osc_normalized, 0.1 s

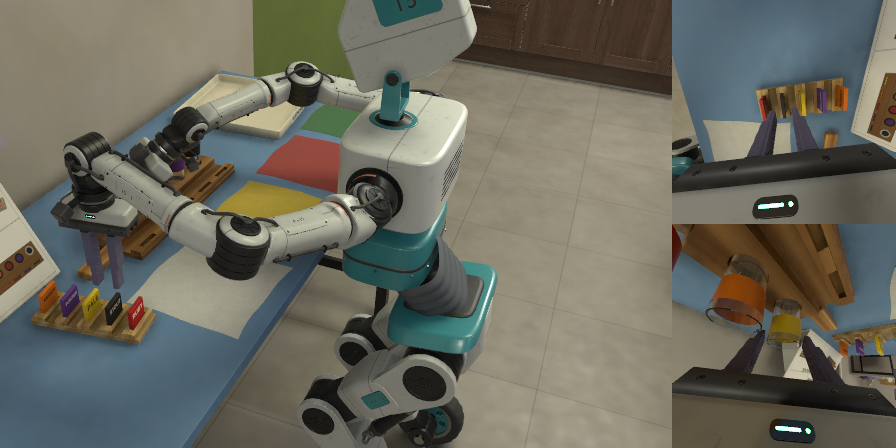R 627 259 88, 53 56 -63, -73 69 0, 70. L 449 491 113, 0 -1 -100, 99 16 0, 28. Base. Camera -295 1360 961, 28 -79 -55, -93 -36 4

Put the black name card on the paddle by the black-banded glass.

[-0.042, -0.039, 0.091, 0.000, 0.000, 0.000, -0.09, -0.002, 0.007, -0.003, -0.020, 0.003, 0.000, 0.56, 0.000, 0.000, 0.000]
